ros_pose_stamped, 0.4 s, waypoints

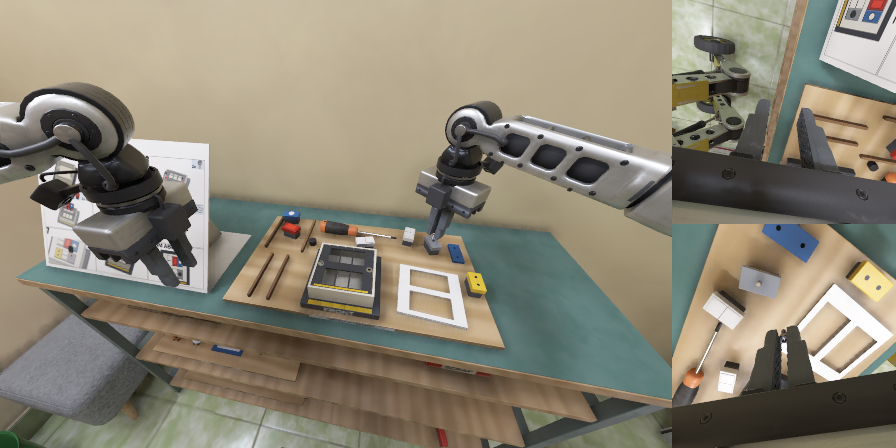R 518 -132 907, 0 0 -100, -72 -69 0, 8. L 311 287 942, 0 1 -100, 100 -1 0, 28. Base. Camera 125 14 1204, 78 13 -61, 17 -99 0
right_pose: {position: {x: 0.5179, y: -0.1318, z: 0.9067}, orientation: {x: -0.920, y: 0.391, z: -0.002, w: 0.000}}
right_gripper: {position: 0.0077}
left_pose: {position: {x: 0.3106, y: 0.2875, z: 0.9424}, orientation: {x: -0.711, y: -0.703, z: -0.002, w: 0.002}}
left_gripper: {position: 0.0279}
base: {forward: 0.0000, left: 0.0000, turn_left: 0.000}

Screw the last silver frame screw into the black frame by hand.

right_pose: {position: {x: 0.4860, y: -0.0853, z: 0.9112}, orientation: {x: -0.996, y: 0.087, z: -0.001, w: -0.001}}
right_gripper: {position: 0.0000}
left_pose: {position: {x: 0.3108, y: 0.2875, z: 0.9425}, orientation: {x: -0.711, y: -0.703, z: -0.002, w: 0.002}}
base: {forward: -0.0002, left: 0.0000, turn_left: 0.000}
